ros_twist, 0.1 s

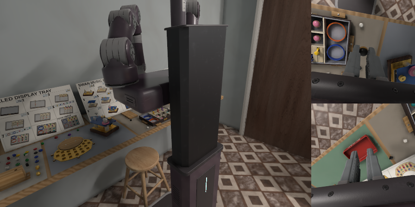R 253 -420 176, 0 -1 -100, 42 91 -1, 18. L 288 -25 148, -15 14 -98, 0 99 14, 17. Base. Camera -497 439 497, 76 -54 -36, -61 -79 -7

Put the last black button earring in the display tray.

right_twist: {linear: {x: 0.000, y: 0.000, z: 0.000}, angular: {x: 0.00, y: 0.00, z: 0.00}}
right_gripper: {position: 0.018}
left_twist: {linear: {x: -0.032, y: -0.228, z: -0.065}, angular: {x: -0.14, y: -0.15, z: -0.09}}
left_gripper: {position: 0.009}
cmd_vel: {linear: {x: 0.000, y: 0.000}, angular: {z: 0.00}}
